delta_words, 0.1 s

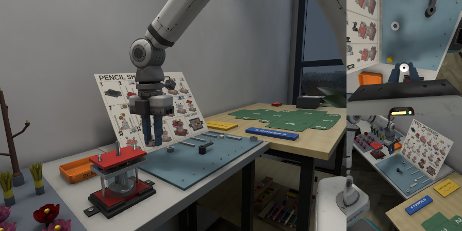R -62 165 526, 0 100 0, 85 0 -52, 24. Camera 245, -1 19 98, 100 5 0

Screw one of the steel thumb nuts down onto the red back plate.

R left 5 up 13 near 19 ccw 20 close 23
